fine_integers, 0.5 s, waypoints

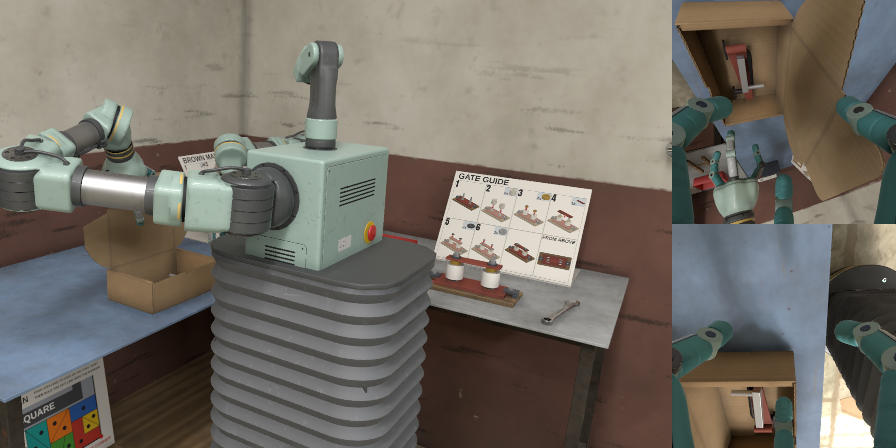R 399 -182 115, 3 -4 -100, -84 54 -5, 98, tips 0 -57 147, 49 28 147, -49 28 147. L 480 70 243, 27 -45 -85, 87 49 1, 100, tips 0 58 146, 50 -29 147, -50 -29 146. Base. Camera -613 1065 590, 47 -85 -25, -87 -50 6
39850,-18165,11500,-15075,27533,-807,9798,0,-5747,14670,4946,2843,14676,-4895,2809,14678,48031,7006,24282,13294,22702,-3620,9964,0,5811,14639,4982,-2880,14650,-5004,-2892,14647,0,0,0

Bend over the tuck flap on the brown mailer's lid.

41866,-12564,10500,-17823,25826,-1095,9962,0,-5767,14663,5093,2895,14657,-5003,2857,14666,53603,10460,28213,9480,23449,-5542,10004,0,5813,14634,5029,-2862,14641,-5032,-2914,14645,1,7,3
